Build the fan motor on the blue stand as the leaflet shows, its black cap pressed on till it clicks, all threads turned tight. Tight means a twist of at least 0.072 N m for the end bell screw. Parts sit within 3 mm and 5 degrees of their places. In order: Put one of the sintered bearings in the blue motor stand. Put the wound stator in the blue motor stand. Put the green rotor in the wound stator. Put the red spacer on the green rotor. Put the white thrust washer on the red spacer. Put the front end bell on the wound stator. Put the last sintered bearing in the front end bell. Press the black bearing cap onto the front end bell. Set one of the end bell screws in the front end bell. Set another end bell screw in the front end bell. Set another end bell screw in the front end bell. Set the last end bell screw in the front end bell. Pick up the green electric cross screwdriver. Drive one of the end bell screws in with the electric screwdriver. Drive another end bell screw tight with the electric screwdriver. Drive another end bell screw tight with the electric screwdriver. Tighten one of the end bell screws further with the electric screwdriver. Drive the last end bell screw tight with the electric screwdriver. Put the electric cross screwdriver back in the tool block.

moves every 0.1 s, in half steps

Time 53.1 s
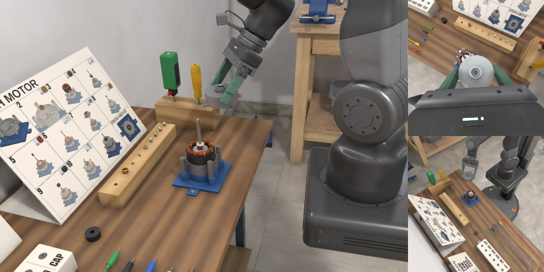C530 R500591456444582487478500597079e565470414

R500500500
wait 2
R494498492
R483498483
R468500467
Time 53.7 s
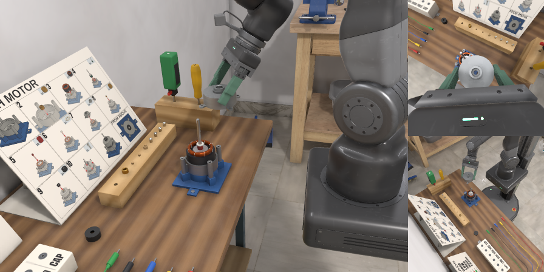C530 R498591455444582487478500597079e565470414

R455500454
R446500443
R446504440
R463520457
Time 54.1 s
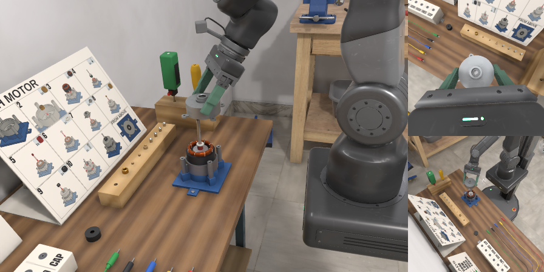C530 R487592444444582487478500597079e563470412

R483534480
R495538496
R500534500
R502526501
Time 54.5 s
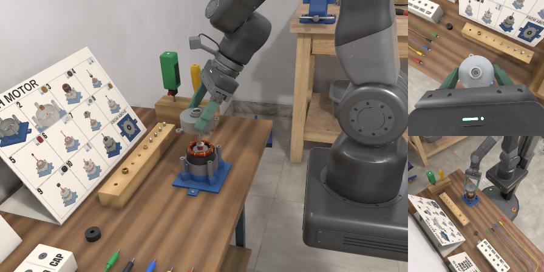C530 R485599442444582487478500597079e555471417

R502518501
R501516498
R501520498
R501534498
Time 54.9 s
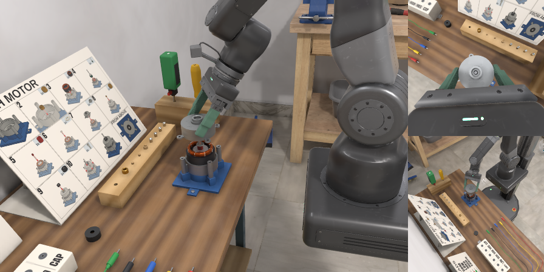C530 R485604442444582487478500597079e551472420

R500544500
R500546500
R502542501
R503530500
